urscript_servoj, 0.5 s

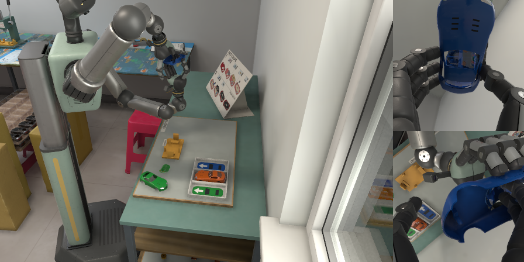R joints 145 29 -106 125 -56 25 154, 440 -18 413, 30 27 -92, 69 60 40, 108, tips 0 -62 145, 23 63 145, 0 64 145, -23 103 129. L joints 23 1 -50 85 67 71 63, 478 33 431, -3 1 100, 70 -72 3, 52, tips 0 38 144, 23 -31 146, 0 -32 146, -23 -32 146. Torso joints 772. Base. Camera 223 -1397 995, 20 81 -55, 97 -23 2
servoj([2.5286, 0.5121, -1.8559, 2.1835, -0.9793, 0.4348, 2.6960]) # right
rq_move(37) # right
set_thumb([0.000, -0.062, 0.145]) # right
set_index([0.023, 0.063, 0.145]) # right
set_middle([0.000, 0.064, 0.145]) # right
set_ring([-0.023, 0.103, 0.129]) # right
servoj([0.4069, 0.0226, -0.8729, 1.4849, 1.1624, 1.2422, 1.1053]) # left
rq_move(150) # left
set_thumb([0.000, 0.038, 0.144]) # left
set_index([0.023, -0.031, 0.146]) # left
set_middle([0.000, -0.032, 0.146]) # left
set_ring([-0.023, -0.032, 0.146]) # left
set_torso([0.772])
set_base([0.000, 0.000, 0.0000])

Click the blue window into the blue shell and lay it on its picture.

servoj([2.5529, 0.4808, -1.8741, 2.1335, -0.9875, 0.5071, 2.6524]) # right
rq_move(76) # right
set_thumb([0.000, -0.061, 0.145]) # right
set_index([0.023, 0.054, 0.149]) # right
set_middle([0.000, 0.051, 0.149]) # right
set_ring([-0.023, 0.102, 0.129]) # right
servoj([0.4207, 0.0336, -0.8902, 1.5041, 1.1601, 1.2223, 1.0855]) # left
rq_move(179) # left
set_thumb([0.000, 0.003, 0.133]) # left
set_index([0.023, -0.012, 0.141]) # left
set_middle([0.000, -0.012, 0.141]) # left
set_ring([-0.023, -0.013, 0.141]) # left
set_base([0.000, 0.000, 0.0004])
